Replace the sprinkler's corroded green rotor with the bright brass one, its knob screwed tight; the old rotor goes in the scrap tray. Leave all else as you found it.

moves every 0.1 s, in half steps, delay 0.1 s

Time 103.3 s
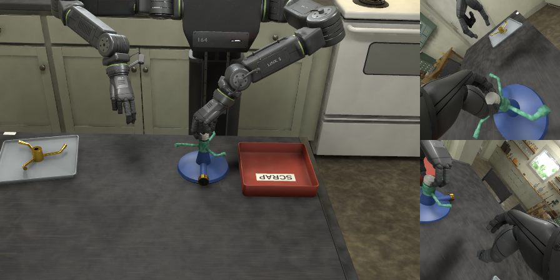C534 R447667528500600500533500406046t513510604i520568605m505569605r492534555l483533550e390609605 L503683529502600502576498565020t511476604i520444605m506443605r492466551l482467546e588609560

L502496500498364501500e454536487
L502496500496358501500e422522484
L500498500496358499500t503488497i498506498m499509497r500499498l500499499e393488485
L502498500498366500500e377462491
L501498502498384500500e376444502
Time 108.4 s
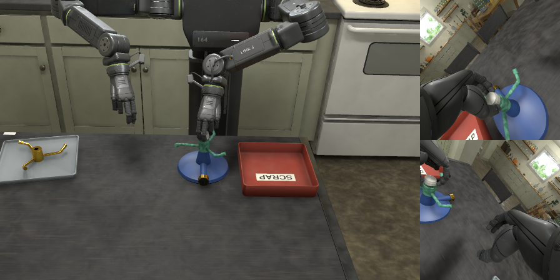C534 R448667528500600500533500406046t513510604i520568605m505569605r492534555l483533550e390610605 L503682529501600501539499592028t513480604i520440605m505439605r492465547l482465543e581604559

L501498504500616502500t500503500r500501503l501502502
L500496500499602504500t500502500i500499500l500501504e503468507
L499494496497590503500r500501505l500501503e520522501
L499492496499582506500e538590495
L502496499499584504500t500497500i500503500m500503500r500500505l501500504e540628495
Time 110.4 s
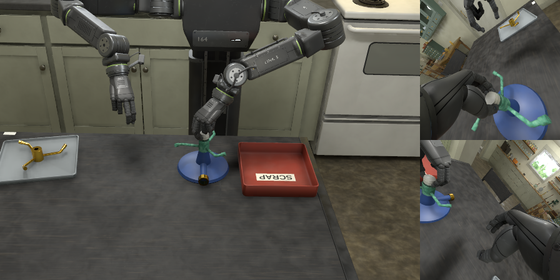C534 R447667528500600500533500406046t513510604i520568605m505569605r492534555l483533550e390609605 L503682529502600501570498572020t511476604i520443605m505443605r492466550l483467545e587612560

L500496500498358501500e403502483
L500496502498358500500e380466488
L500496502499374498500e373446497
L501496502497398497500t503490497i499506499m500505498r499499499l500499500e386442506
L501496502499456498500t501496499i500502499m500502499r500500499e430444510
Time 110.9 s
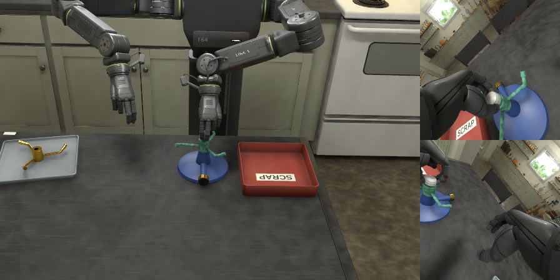C534 R447667528500600500533500406046t513510604i520568605m505569605r492534555l483533550e390610605 L503682529499600501479499598020t512477604i520444605m505444605r492465548l482467544e566606558

L501496502499516498500t501500500i500499500m500499500r500501500l500501500
L501498502500574500500t500501500i500498500m500499500r500501501l500501500
L503498503502612500500t501501500i500498500m500498500e603522498
L503498503502632500500t500502500i500498500m500498500e625540501
L503498503500638500500t500503500i500497500m500497500
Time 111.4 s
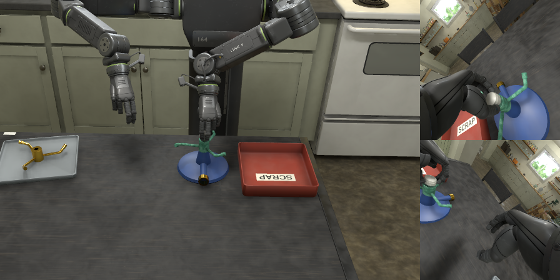C534 R447667528500600500533500406046t513510604i520568605m505569605r492534555l483533550e390609605 L502682529500600501510499599025t512479604i520442605m505442605r492466549l482467544e575604559

L504498501498630501500i500499500e571494513
L503500503500620502500t500503500i500499500m500498500r500500501l500500501
L503498503500608502500i500499500r500500502l501501502
L500496498500594502500m500499500r500499504l500500503e507490504
L499494494499584504500r500500503e530558497
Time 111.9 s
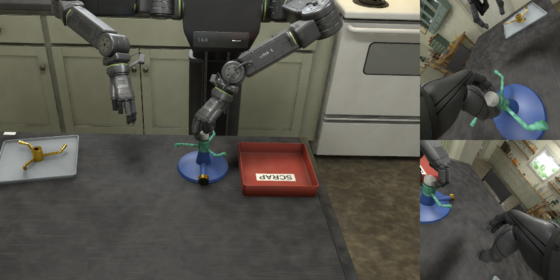C534 R447667528500600500533500406046t513510604i520568605m505569605r492534555l483533550e390610605 L503682529502600500588498547032t512483604i520439605m505439605r492466551l482468546e583599561

L499496498499578504500t500499500m500501500r500501504l500499504e543616494
L504498501501592502500t501495500i500504500m500505500r500501504
L506498501500612502500
L503498503501618502500t500496500i500504500m500505500
L499498504501608504500t500501500i500499500m500501500
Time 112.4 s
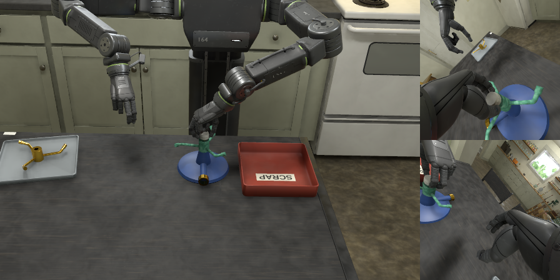C534 R448667528500600500533500406046t513510604i520568605m505569605r492534555l483533550e390610605 L503682528502600500599498488024t513479604i520441605m505442605r492467556l482467550e586622560

L499498506501562504500t500496499i500501500m500502499r500499499
L501498504500502502500t500490497i499504499m500504498r500500498l500500498e498500500
L503498503498440500500t501485496i499506499m500506498r500500497e542472506
L503498503499396498500l501500498
L501498502498382500500t502486497i500505499m500506498r500500498l501500498
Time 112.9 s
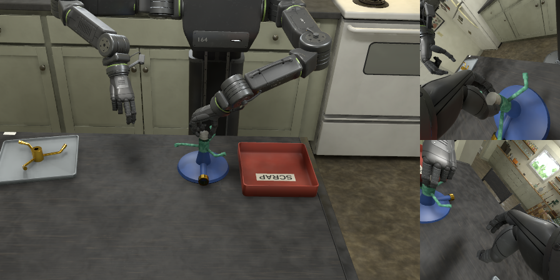C534 R447667528500600500533500406046t513510604i520568605m505569605r492534555l483533550e390610605 L503682529501600500596499473021t512477604i520444605m505444605r492466553l482467548e586622560

L501498504500386502500i499506499m500507498r500500498e511396505
L501498504500398502500r500500498l500500498e491410502
L501500506501398502500m499507498r500500498l500500498e496464501
L501500506501390502500
L501498502500376502500t503487496r500500498l500500498
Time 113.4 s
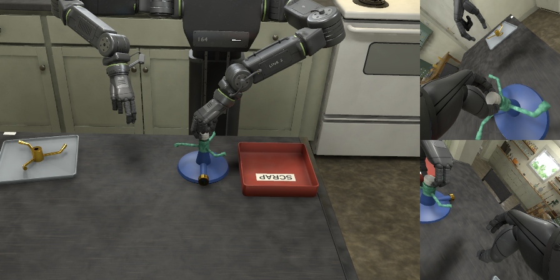C534 R447667528500600500533500406046t513510604i520568605m505569605r492534555l483533550e390609605 L503682529502600501586498551020t511477604i519444605m505444605r492467551l482467545e588609560

L502498500498364501500
L500498500496358501500e422524484
L500498502496356501500t503488497r500499499l500499499e391492484
L500498502498366500500e370456492
L501498502499384498500e376442502
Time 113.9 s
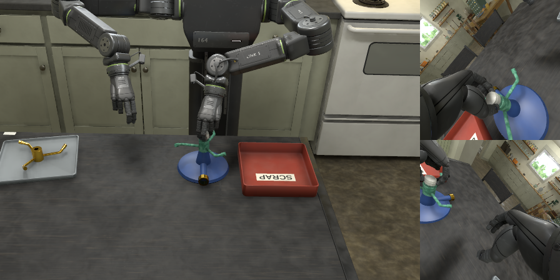C534 R447667528500600500533500406046t513510604i520568605m505569605r492534555l483533550e390610605 L503682529499600501505499600020t512477604i519444605m505444605r492466548l482466543e573610558

L501496502499414498500e397446509
L503496503499448498500r499499499l500499500
hold
hold
hold
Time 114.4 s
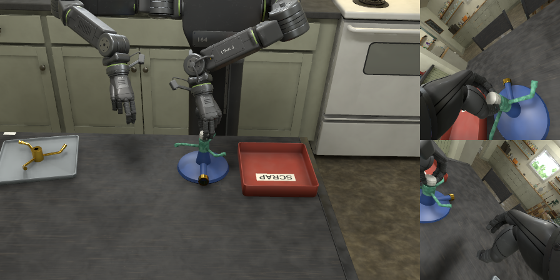C534 R447667528500600500533500406046t513510604i520568605m505569605r492534555l483533550e390609605 L503682529500600500458500591020t513477604i519444605m505445605r491465548l482465543e560603559

L501498502
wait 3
L500498502
hold
hold
L501498502500526500500t501489497i500505498m500505498r500499499e510484502
L501498502500556500500t501496499i500502499m500502499
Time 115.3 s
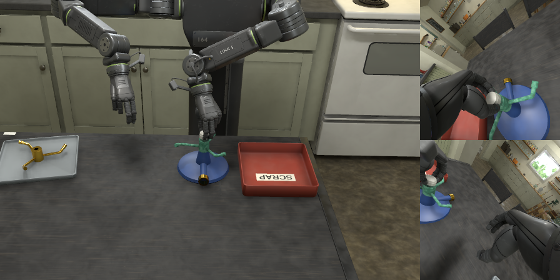C534 R447667528500600500533500406046t513510604i520568605m505569605r492534555l483533550e390610605 L503682529500600500458500591020t513477604i519444605m505445605r491465547l482465543e560603559

L501498502500594500500t500501500i500499500m500499500r500501500
L501498504502620500500t500501500m500499500r500501500e610522497
L501498502502634500500t500502500i500498500m500498500e623538500
L503498503500636502500t500502500i500498500m500498500
L503500503500628502500t500504500i500496500m500496500e569494512
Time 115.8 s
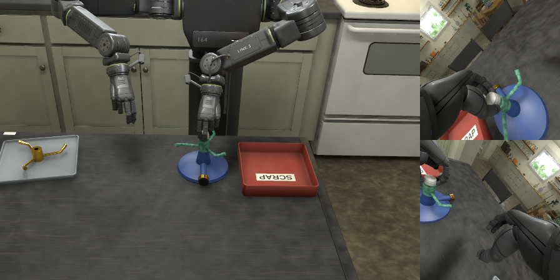C534 R447667528500600500533500406046t513510604i520568605m505569605r492534555l483533550e390610605 L502682529501600501532498595025t513479604i519441605m504442605r491465547l482465543e580605559

L503500505500618502500
L501498502500606502500t500503500i500498500r500500502l500502502
L501494496499594504500m501499500r500501505l500501502e510496502
L499494494499584504500l501502503e531560497
L500496498499580504500t500499500m501501500r500500506l501501506e544612496
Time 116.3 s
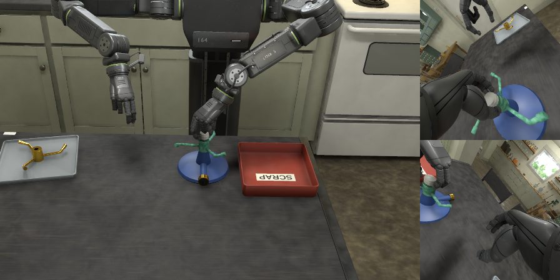C534 R447667528500600500533500406046t513510604i520568605m505569605r492534555l483533550e390610605 L502682529501600501591498541032t513483604i519438605m505438605r492466550l482466545e585603560

L504500501500594502500t500495500i500504500m500505500r500500504
L505500503500614502500l500500503
L503498505501618502500t500496500i500504500m500505500
L501498506501606502500t500496500i500504500m500503500
L499498506501556502500t500497499i500501500m500502499
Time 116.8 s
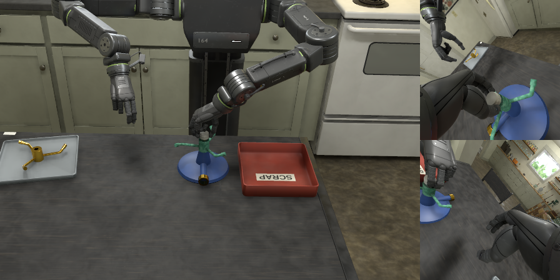C534 R447667528500600500533500406046t513510604i520568605m505569605r492534555l483533550e390610606 L503682529501600500595499470024t513479604i519442605m505443605r492466555l482467550e583625559

L501498504500496502500t500491498i500503499m500504498r500500498l500500498e502496500
L503498503498434500500t501485496i500505499m500506498
L503498503497394497500i500505499m500504499r500500497l501500498
L501498502498382500500t502487497m500505499l501499498e539416507
L499498504500388502500t502487496i499507498m500507497r500500498
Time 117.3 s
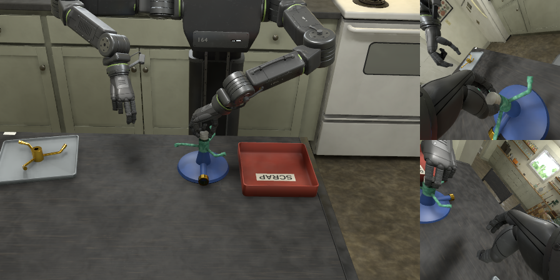C534 R448667528500600500533500406046t513510604i520568605m505569605r492534555l483533550e390609605 L503682529502600500600498493021t512477604i520444605m505444605r492466553l482467548e588617560

L501498506499398504500t503487496r500500498l500500498e497410505
L500498508501398502500t503486496r500500498l500500498e500474502
L501498506500388502500m499506498r500500498e499524498
L501496504500374502500
L500496502495364503500t506487497m500508498r500499498l500499498e450532486
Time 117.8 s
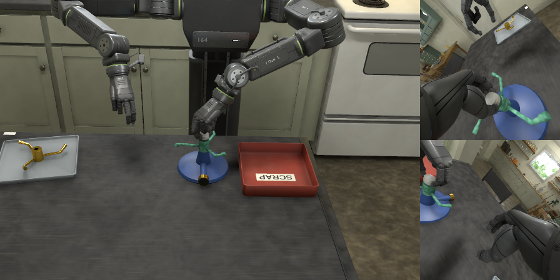C534 R447667527500600500533500406046t513510604i520568605m505569605r492534555l483533550e390609605 L503682529502600502575498566020t510476604i520444605m505444605r492466550l482466545e588611560

L500496502496358501500e420518483
L500496502496358499500e386478485
L500498502498368500500e374454493
L500496502499386498500t505487496r500499499l500499499e376438503
L501496502499428498500t502493498i499504499m500504499e407446509
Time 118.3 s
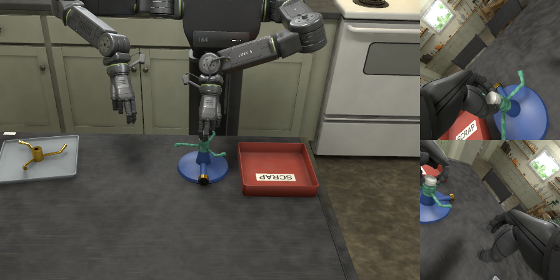C534 R447667528500600500533500406046t513510604i520568605m505569605r492534555l483533550e390609605 L503682529499600501485499599020t513477604i520444605m505444605r492465548l482466543e567607558

L501496502499484498500t499500500i501500500m500499500r500500501l500500501e456452510
L501498502498538500500t499501500i500499500r500501501l500501501
L501498502500578500500t500501500i500498500m500498500
L501498504500600500500t502495499i499502500m500504499r500501507l501502506e591518497
L503498503500610500500t503488498i499505499m500507498r500500505l501501504e612544498
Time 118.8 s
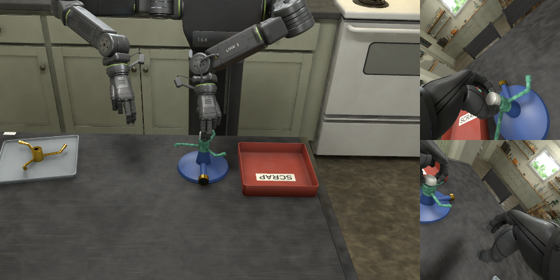C534 R447667528500600500533500406046t513510604i520568605m505569605r492534555l483533550e390610605 L502682529500600500493500600024t511479604i520442605m505442605r492466549l482466544e569601559

L503498503500604500500t503484496i499508498m500509497r500499501l500500501e602548502
L504498501500588500500r500500498l500500498
L501498502r500500498l500500498
L500498502500504502500r500500498l501499498
L501498502500456502500t501486496r500500498
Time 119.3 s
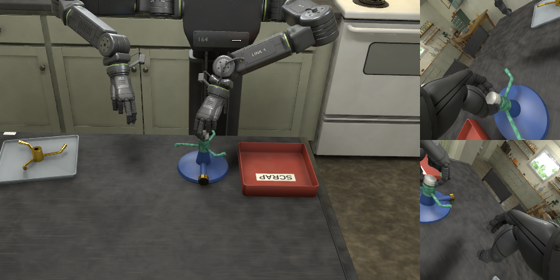C534 R447667528500600500533500406046t513510604i520568605m505569605r492534555l483533550e390609605 L503682529501600500552500585021t513477604i520444605m506444605r492466551l482467546e583606559

L501500502500420502500t501487497i499505499r500500498l500499498e453514491
L501500502500398500500t501486496i499506499r500500498e424504490
L500498502500388500500e399482494
L500498502499394498500r499499499l500499499e393466501
L501498502499408498500t506485496m499509497e404468506
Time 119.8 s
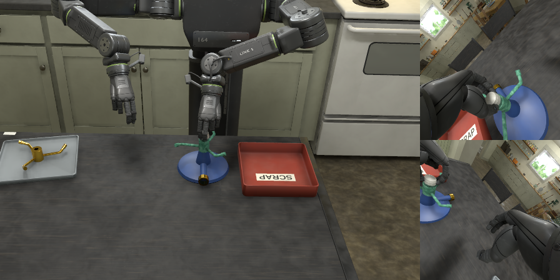C534 R447667528500600500533500406046t513510604i520568605m505569605r492534555l483533550e390610605 L502682529499600501494499600020t508476604i520445605m506443605r492466548l482465543e568605558

L503496503499434498500
L505494503498462500500t509486496i499504499m499511496r500499499
L507492504
Lt511486496r500499499
hold
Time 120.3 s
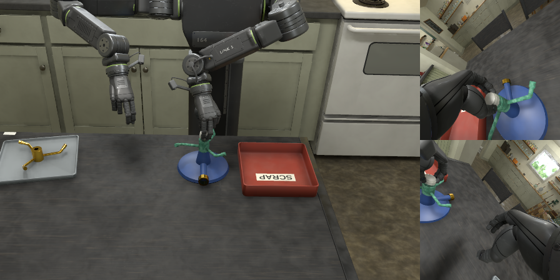C534 R447667528500600500533500406046t513510604i520568605m505569605r492534555l483533550e390610605 L502682529499600500459500591019t507476604i521446605m507442606r492464547l482465543e560603559

L505494503
Lt503488497m499508498
Lt499490498i499504499m499505499
Lt497490498
Lt497490497m500505498
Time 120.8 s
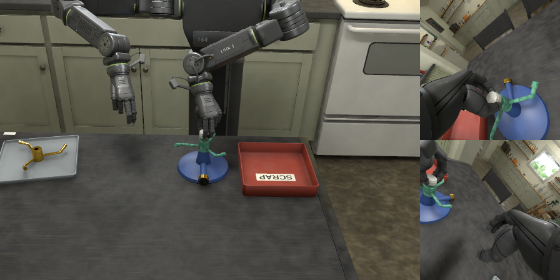C534 R447667528500600500533500406046t513510604i520568605m505569605r492534555l483533550e390610605 L502681529500600500458500591020t517477605i520444605m505445606r491464547l482465543e560603559

R510498502500498500500 L503488503
R526500502 L505468503e499472506
R545502502500496500500 L514452503500504500500e510450511
R561504502500494500500 L529446507500512500500e525430516
R575506503500492500500 L553452511500522500500e554432517
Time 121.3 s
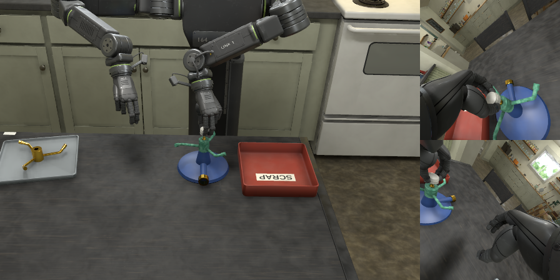C534 R452668528500600500535500406046t513510604i520568605m505569605r492534555l483533550e392608601 L503676529500600500459500591020t514477604i520444605m505444606r491464547l482465543e562596560

R585506504500490500500 L575464514500534500500e584444518
R592508503500490500500 L591476515500542500500t499489497m500507497e608460520
R596508504500490500500 L599482517500546498500t499487496i499505498e625472526
R596508504500490500500 L602482520500548498500t499486496i499506499m500508497e638488533
R596508504500490500500 L604482521502548499500e642494544
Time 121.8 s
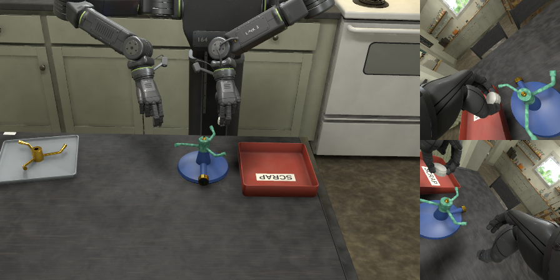C534 R470670528500600500541500409046t513510604i520568605m505569605r492534555l483533550e400605587 L520670532500600499485501599020t513476604i520444605m505444605r491464547l482465543e585587565

R594508504500490500500 L604482521502548500500e645500557
R596508504500490498500 L602482520502548500500e646512570
R594508504499490498500 L602484522500548500500e647534580
R594508504498490500500 L602484522500548500500e645552592
R585512504498490500500 L602484520500548500500e638560605
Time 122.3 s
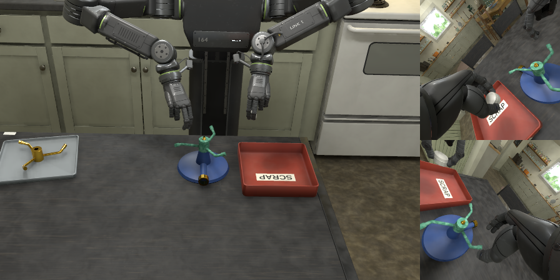C534 R490672529500600500548500412046t513510604i520568605m505569605r492534555l483533550e413604574 L542666536500600500521500598020t513476604i520444605m505444606r491464547l482465543e616591580

R573524503500492500500 L603482518500548500500e618566610
R551532502 L603482518500548500500e600568614
R528536503 L602482520500550498500e582556614
R512530503 L600484520500548498500
L596482519498548500500t499486496i500505498
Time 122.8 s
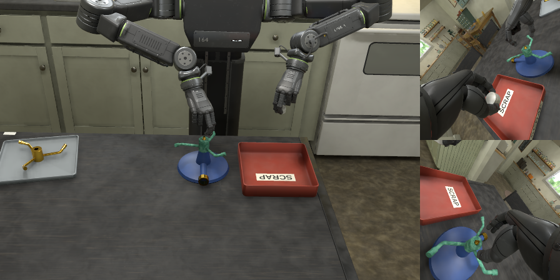C534 R503677529500600500551501414046t513510604i520568605m505569605r492534555l483533550e422607567 L564663540500600501554500584020t513476604i520444605m505444606r491464547l482465543e637604605

L585484516498542500500
L571486513500536500500
L549490510500526500500
L525494506
R498500501 Lt501489497i499503499
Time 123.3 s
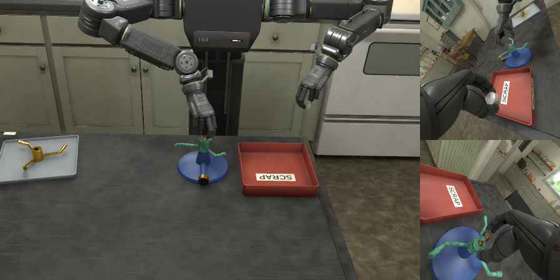C534 R503679529500600500551500414046t513510604i520568605m505569605r492534555l483533550e422608566 L580660543499600500574501567020t511476604i520445605m505443606r491464547l482465543e642610617

Lt501491498i499502500m500507498
L498498501500500498500
hold
Lm499507497
hold
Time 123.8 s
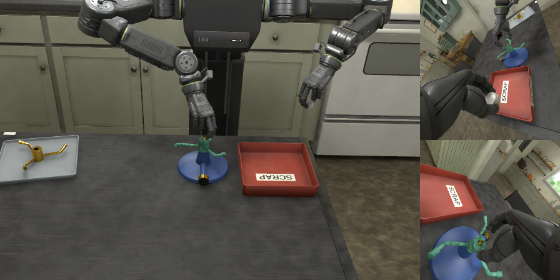C534 R503679529500600500551500414046t513510604i520568605m505569605r492534555l483533550e422608566 L580660543500600500575500566021t512477604i520444605m506443606r491464547l482465543e642610617

hold
R495500503 L496500501
hold
hold
hold
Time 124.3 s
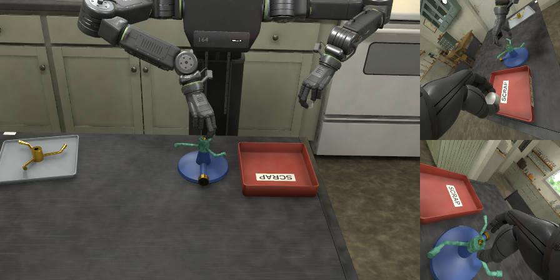C534 R502679529500600500551500414046t513510604i520568605m505569605r492534555l483533550e421608567 L580660543500600500575500566021t512477604i520444605m505443605r491464547l482465543e642610617

hold
R500512500t500503500i500499500m500499500
R500526500t500511499i500496499m500496499r500500499l500500499
R500538500t500503500i500499500m500499500r499500500l500499500
R500540500t500499500m500499500r499500500
R500534502m500500501r500500501l500500501
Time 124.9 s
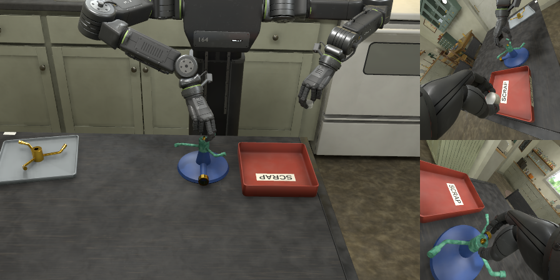C534 R503684529500600500551500414038t513516604i520566605m505567605r491534555l482533550e422612566 L580660543500600500575500566021t512477604i520444605m505443605r491464547l482465543e642610617

R499524504t500497500
R500514502
R498506501
hold
Rt500503500i500497500m500497500
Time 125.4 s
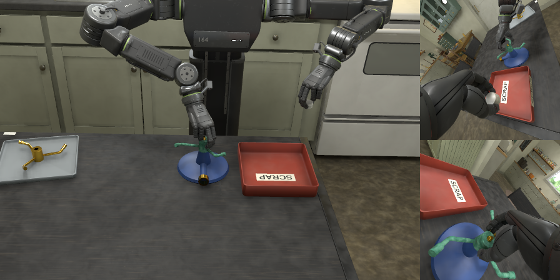C534 R503688529500600500551500414042t513512604i520567605m505566605r492534556l482533550e423614565 L580660543500600500575500566021t512477604i520444605m505443605r491464547l482465543e642610617

Rt500509500i500492500m500491500
Ri500491500m500491500
Ri500497499m500497499r500500499l500500499
Rt500498500i500498500m500498500
Rt500501500
Rt501509498i500494499m500494498r500500499l500500499
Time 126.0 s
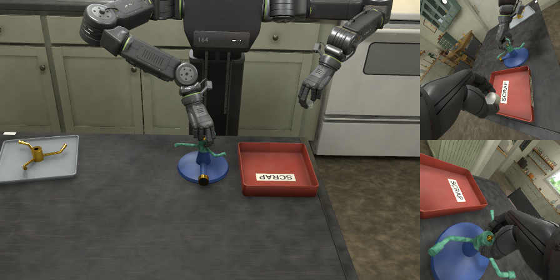C534 R503688529500600500551500414026t513519604i520558605m505558605r492534555l482533549e423614565 L580660543500600500575500566021t512477604i520444605m505443605r491464547l482465543e642610617

Rt501517496i499491498m500491497r500500497l500500498
Rt501519495i499491498m499491497l501500498
Rt501519495i499491498m499490497l501501498
Ri499491498r500500498l501501498
Rt502519494m500489496r500500498
Rt502520494i499491498r500500498l500500498
Rr500500498l500500498
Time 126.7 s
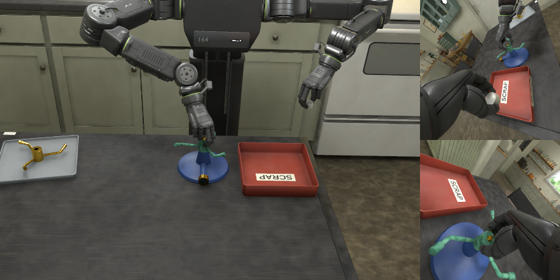C534 R503688529500600500551500414023t513521604i520557605m505557605r492534551l483534546e423614565 L580660543500600500575500566021t512477604i520444605m505443605r491464547l482465543e642610617

Rt501521493i498490497r500500498
R500494502r500501498l500500498
R500488502
R500476502
R498466501
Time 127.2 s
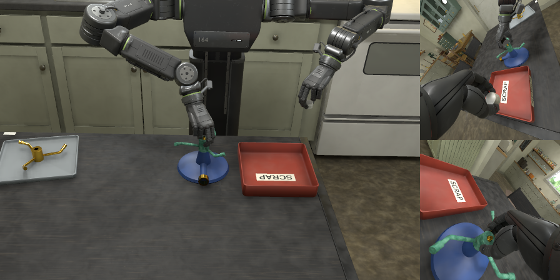C534 R503687529500600500551500414023t513521604i520557605m505557605r492535548l482534543e423613565 L580660543500600500575500566021t512477604i520444605m505443605r491464547l482465543e642610617

R498456501i499490497r500501499l500501500
R500448502 L499498504
R500444502
R500442502
R506444501500498500500
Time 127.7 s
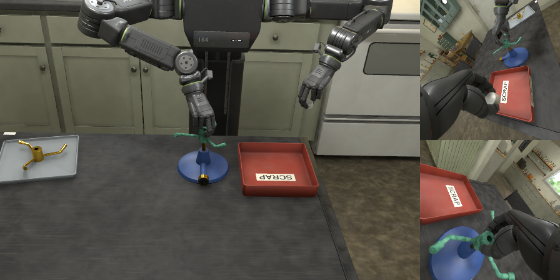C534 R503675529500600500551500414023t513521604i520557605m505557605r492535547l482535543e421607567 L580660543500600500575500566021t512477604i520444605m505443605r491464547l482465543e642610617

R520444501500496500500
R550454497500490500500e539468483
R584470493500486500500e568476467
R609488491500482500500e593490456
R624500490500480498500e605502455
